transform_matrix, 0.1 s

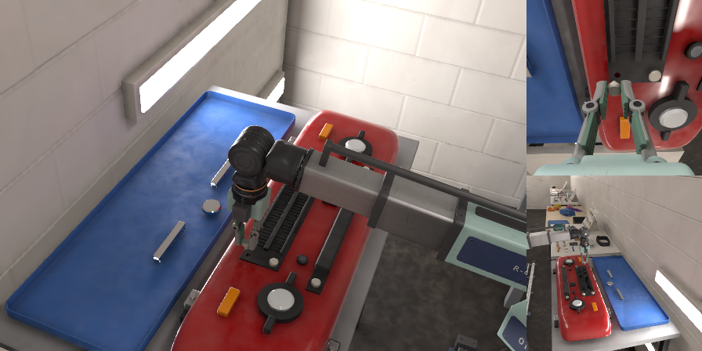R 513 -496 117, 0 0 -100, -67 75 0, 17. Base. Camera 917 268 1006, -38 -67 -64, -89 45 6
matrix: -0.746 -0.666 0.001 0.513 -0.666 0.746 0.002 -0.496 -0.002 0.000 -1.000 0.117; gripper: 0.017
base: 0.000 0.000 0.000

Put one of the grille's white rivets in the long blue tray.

matrix: -0.746 -0.666 0.000 0.559 -0.666 0.746 0.002 -0.516 -0.001 0.001 -1.000 0.113; gripper: 0.000
